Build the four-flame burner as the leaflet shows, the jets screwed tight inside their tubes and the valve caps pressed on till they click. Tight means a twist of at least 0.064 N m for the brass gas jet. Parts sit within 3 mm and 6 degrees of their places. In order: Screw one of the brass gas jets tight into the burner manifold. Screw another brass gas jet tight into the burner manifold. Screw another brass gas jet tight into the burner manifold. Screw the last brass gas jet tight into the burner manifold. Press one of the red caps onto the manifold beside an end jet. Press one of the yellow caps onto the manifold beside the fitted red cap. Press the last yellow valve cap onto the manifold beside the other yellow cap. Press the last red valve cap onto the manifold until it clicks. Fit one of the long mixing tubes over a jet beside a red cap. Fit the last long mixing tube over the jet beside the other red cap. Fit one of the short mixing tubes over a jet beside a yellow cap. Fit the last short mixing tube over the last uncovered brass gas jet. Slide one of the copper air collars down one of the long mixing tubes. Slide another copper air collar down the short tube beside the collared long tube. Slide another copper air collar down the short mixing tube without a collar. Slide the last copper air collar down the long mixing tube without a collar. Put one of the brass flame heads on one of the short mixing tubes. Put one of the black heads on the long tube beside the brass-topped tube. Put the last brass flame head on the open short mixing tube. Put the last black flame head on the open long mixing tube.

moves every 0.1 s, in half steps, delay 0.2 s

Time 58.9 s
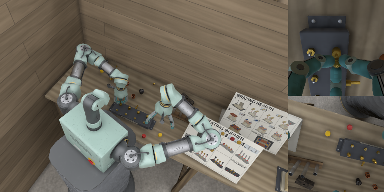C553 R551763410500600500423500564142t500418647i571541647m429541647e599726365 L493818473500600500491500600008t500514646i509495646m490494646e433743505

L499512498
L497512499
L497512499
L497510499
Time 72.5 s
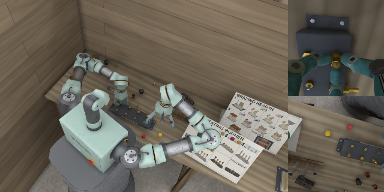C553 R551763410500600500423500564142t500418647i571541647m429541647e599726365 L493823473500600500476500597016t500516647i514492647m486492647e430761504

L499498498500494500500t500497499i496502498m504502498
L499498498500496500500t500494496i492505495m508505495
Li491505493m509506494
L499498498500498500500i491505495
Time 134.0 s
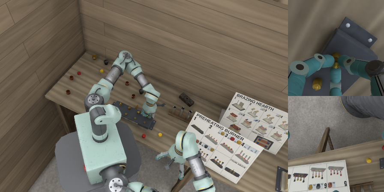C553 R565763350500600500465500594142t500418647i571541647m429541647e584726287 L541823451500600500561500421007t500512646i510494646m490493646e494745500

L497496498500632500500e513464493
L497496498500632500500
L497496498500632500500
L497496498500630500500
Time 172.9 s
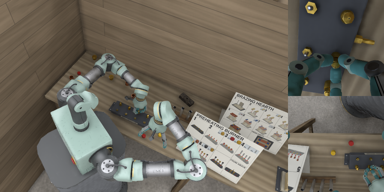C553 R543763386500600500442500581142t500418647i571541647m429541647e577726330 L525823458500600500469501595010t500513647i511493647m488493647e469754501

Lt500490495i489506493m510506494
hold
hold
L499496499501550499500t500488494i486508492m513508492
L499496499501598499500t500487493i485508491m514509491
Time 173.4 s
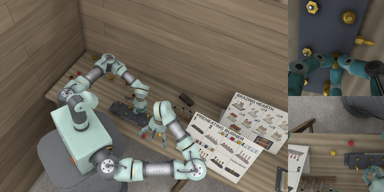C553 R543763386500600500442500581142t500418647i571541647m429541647e577726330 L525823458500600499468501595008t500512647i511494646m489494646e469755501

L499496499500638500500i485509490
L499496499500650500500
L499496499500652500500
L499496499500654500500
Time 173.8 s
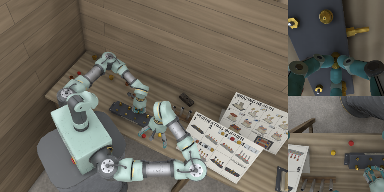C553 R543763386500600500442500581142t500418647i571541647m429541647e577726330 L525823458500600500510500600007t500511646i510494646m489494646e470751501

L497496497500654500500
L497496497500654500500
L497496497500654500500
L497496497500652500500
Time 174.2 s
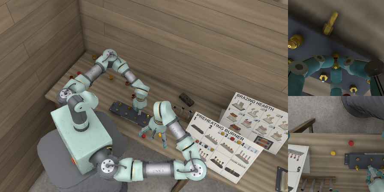C553 R543763386500600500442500581142t500418647i571541647m429541647e577726330 L525823458500600500583500556007t500511646i510494646m489494646e471745500

L497496497500652500500
L496496499500652500500
L496496499500654500500i486510491m515507491
L497496500500654500500
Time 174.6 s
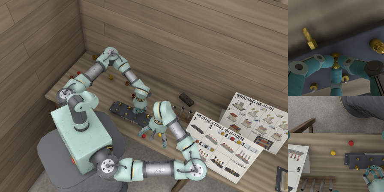C553 R543763386500600500442500581142t500418647i571541647m429541647e577726330 L525823458500600500592500461007t500511646i510494646m489494646e473739499

L497496500500654500500
L497496500500654500500
L497496500500654500500
L497498500500652500500e513472487
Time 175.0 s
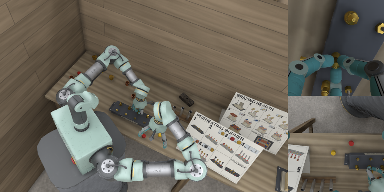C553 R543763386500600500442500581142t500418647i571541647m429541647e577726330 L525823458500600500527500404007t500511646i510494646m490494646e475734497

L497498500500652500500
L497496500500652500500
L497498500500654500500
L497496500500654500500
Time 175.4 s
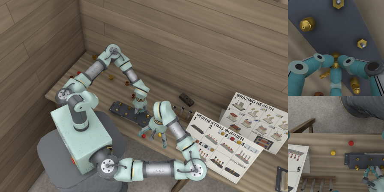C553 R543762386500600500442500581142t500418647i571541647m429541647e577726330 L525823458500600500453500412007t500511646i510494646m490494646e476729495

L497496500500654500500
L499496499500646500500t500490495i489508493m511506494
L499496499500602500500t500497498i496503498m504502498
Lt500501500i501500500m499500500
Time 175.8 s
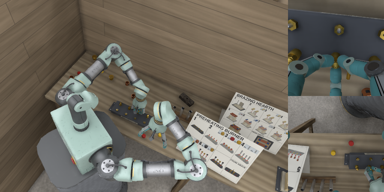C553 R543763386500600500442500581142t500418647i571541647m429541647e577726330 L525823458500600500400500492007t500511646i510494646m490494646e477726494

L497498500500514500500t500502500i502499500m498499500
L497498500500492500500t500503500i503498500m498498500
L497498500500448500500t500503500i503498500m497498500
L497498500500400500500t500503500m498498500
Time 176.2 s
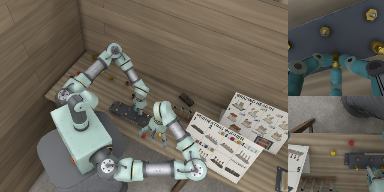C553 R543763386500600500442500581142t500418647i571541647m429541647e577726330 L525823458500600500403500525012t500514647i512493646m487493646e478724493

L497498500500364500500i502499500m499499500
L499498499500352500500t500502500m499500500
L499498499500348500500
L497498500500348500500m499500501
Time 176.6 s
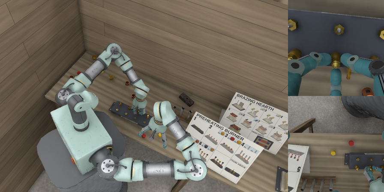C553 R543763386500600500442500581142t500418647i571541647m429541647e577726330 L525823458500600500402500482018t500517647i515491646m485491646e477726494

L497498500500346500500
L497498500500346500500
L497498497500346500500
L499496499500346500500e497524506
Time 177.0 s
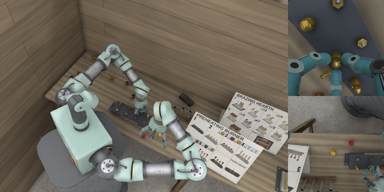C553 R543763386500600500442500581142t500418647i571541647m429541647e577726330 L525823458500600500461500408020t500518647i515491646m484491647e476730495

L497498500500348500500
L497498500500348500500
L497498500500348500500
L496498499500346500500
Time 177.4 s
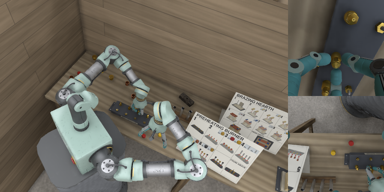C553 R543763386500600500442500581142t500418647i571541647m429541647e577726330 L525823458499600500547500412020t500518647i515491646m484491647e475734497

L497498500500346500500
L497498497500346500500
L499498499501348501500
L499496499501348501500
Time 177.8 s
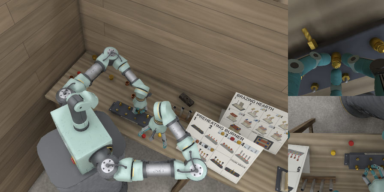C553 R543763386500600500442500581142t500418647i571541647m429541647e577726330 L525823458500600499598500481020t500518647i515491646m484491647e473739499

L497498500501348501500
L497498500500346500500
L497498500500346500500
L499498499500346500500
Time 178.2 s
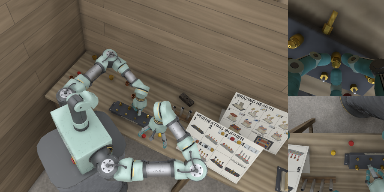C553 R543763386500600500442500581142t500418647i571541647m429541647e577726330 L525823458500600500577501563020t500518647i515491646m484491647e471745500

L499498499500348500500e499534499
L499498499501356499500t500495500i497502500m504502500
L497498500501394499500i496502500m505503500
L499496499500440500500t500494500m505503500
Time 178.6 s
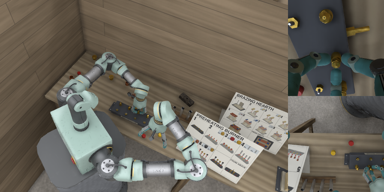C553 R543763386500600500442500581142t500418647i571541647m429541647e577726330 L525823458500600499500501600020t500518647i515491646m484491647e470752500

L497498500500476500500t500494499i496502500m506503499
L499498499500492500500t500499499i496502500m501501499
L499498499500496500500t500497498i497502498m504503497
L499498499500496500500t500492496i491505494m510506494
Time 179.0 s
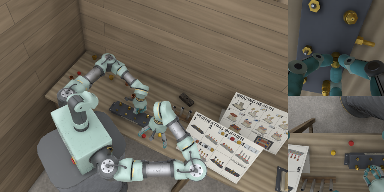C553 R543763386500600500442500581142t500418647i571541647m429541647e577726330 L525823458500600500463500593010t500513647i512493647m489493648e469755501

L497498500500496500500t500489495i489506493m513508493
hold
hold
hold
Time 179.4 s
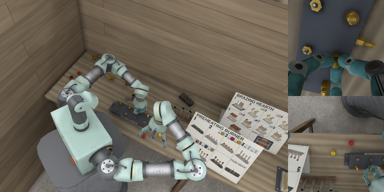C553 R543763386500600500442500581142t500418647i571541647m429541647e577726330 L525823458500600500461500592008t500512646i511494646m490494646e469755500

L499496499500546500500
L499496499500592500500
L499496499500630500500
L499496499500638500500i489507493m513507492
L499496499500640500500t500489494i488508492m515508491
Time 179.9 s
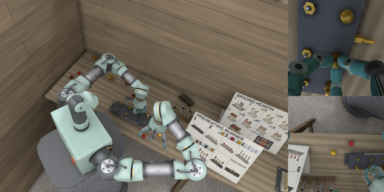C553 R543763386500600500442500581142t500418647i571541647m429541647e577726330 L525823458500600500480500598008t500512646i511493646m489494647e470753501

L499496499500642500500t500488494i486509491m516509490
L497496500500642500500t500487494m517509490
L496496499500642500500
L496496499500642500500i486510491
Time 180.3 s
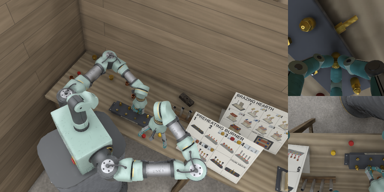C553 R543763386500600500442500581142t500418647i571541647m429541647e577726330 L525823458500600500548500588008t500512646i510493646m490495647e471747500

L496496499500642500500
L497496500500642500500
L497496500499642499500
L497496500499642499500
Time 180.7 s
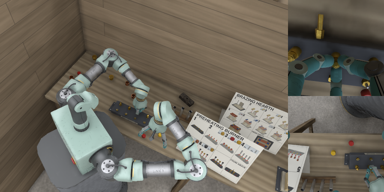C553 R543763386500600500442500581142t500418647i571541647m429541647e577726330 L525823458499600500597501524007t500512647i510494646m490495647e472742499

L497496500500642500500
L497496500500642500500
L499496499500642500500e515470487
L497496500500642500500
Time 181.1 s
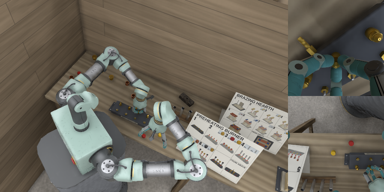C553 R543763386500600500442500581142t500418647i571541647m429541647e577726330 L525823458500600500578500437007t500512647i511494646m490495647e474737498

L497496500500644500500
L497496500500644500500
L499496499499642499500
L499496499499642499500
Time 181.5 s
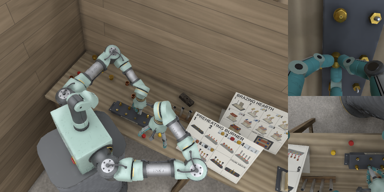C553 R543763386500600500442500581142t500418647i571541647m429541647e577726330 L525823458499600500507500400007t500512647i511494646m490494647e476732496

L499496499499638499500
L499496499501616499500
L499496499500590500500
L499496499500568500500
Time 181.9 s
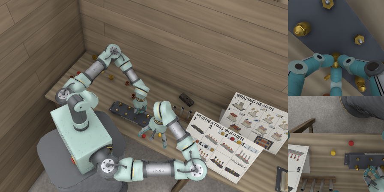C553 R543763386500600500442500581142t500418647i571541647m429541647e578726330 L525823458500600500432500427007t500512647i511494646m490494647e477728495

L499496499500560500500
L499496499500558500500
L497496500500558500500
L497496500500558500500
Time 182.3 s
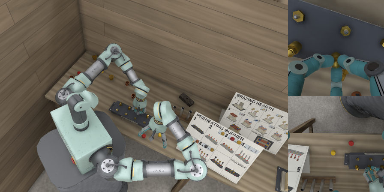C553 R543763386500600500442500581142t500418647i571541647m429541647e577726330 L525823458500600500406500466007t500512647i510494646m489495647e477727494

L497496500501560499500
L497496500501560499500t500486492i488512491m518507489
L497496500500556500500
L497496500500540500500
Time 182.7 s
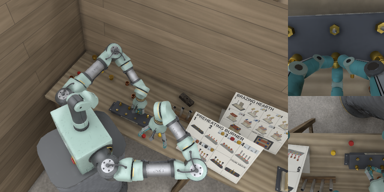C553 R543763386500600500442500581142t500418647i571541647m429541647e577726330 L525823458500600500400500500008t500512647i509492646m489496647e478725493

Li489513491m520505489
hold
hold
Li490514491m520505489
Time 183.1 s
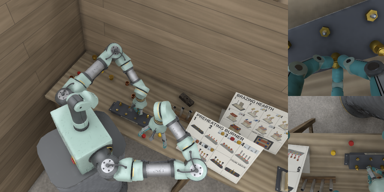C553 R543763386500600500442500581142t500418647i571541647m429541647e577726330 L525823458500600500403500525008t500511647i509492646m488496647e478724493

hold
Lt500493497i494507496m510502495
Lt500499500i499500500m500501500
L500494500t500501500i501499500m499499500
Lt500503500i503499500m498499500
Lt500503499i503499499m498498499
L497498500t500505499i506498500m495496500
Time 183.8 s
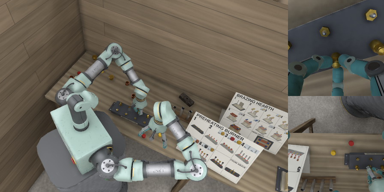C553 R543763386500600500442500581142t500418647i571541647m429541647e577726330 L525823458500600500403500526011t500513647i510491646m487496647e478724493

Lt500505499i504499501m497496500
Lt500503500i503500501
Li502501500
Li501501500m500499500
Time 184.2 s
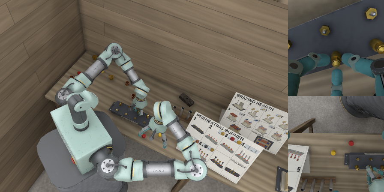C553 R543763386500600500442500581142t500418647i571541647m429541647e578726330 L525823458500600500403500526021t500519646i515489646m483492647e478724493

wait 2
R501502499t500508500i493496500m507496500 L497480497
R506504497t500512500i490494500m510494500 L497462497500498500500t500504500i504498500m497498500
R510508496t500511500i491495500m509495500 L500450492500484500500t500509500i509495500m492495500
R510508493t500508499i491495499m509495499 L503454483500468500500
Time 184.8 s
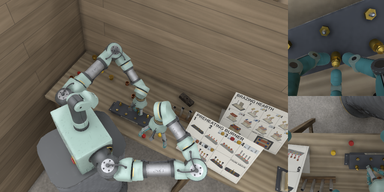C553 R543763386500600500442500581142t500420647i569540647m431540647e577726330 L525823458500600500403500526022t500520647i516490646m483491647e478724493

R510508493t500506500i491495500m509495500 L508466463500446500500
R511508494t500505500i491495500m509495500 L512478448500432500500t500502500
R514512494t500506500i490494500m510494500 L516490438499420499500
R515514493t500507500i490494500m510494500 L516496435499416499500e541508467
